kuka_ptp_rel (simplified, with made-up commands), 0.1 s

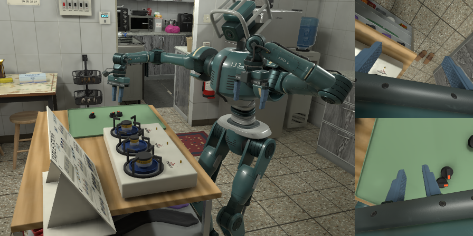R joints 83 79 -79 99 -90 84 -1, 448 -432 139, 15 7 -99, 36 -93 -1, 30. L joints 114 72 -77 128 120 -113 63, 289 284 298, 0 0 -100, 1 100 0, 110. Torso joints 415. Base. Camera 1191 970 632, -60 -72 -35, -78 62 4

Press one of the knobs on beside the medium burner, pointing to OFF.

R: PTP_REL {A1 -1.43, A2 1.41, A3 -0.23, A4 -2.91, A5 0.35, A6 -1.22, A7 -3.97}
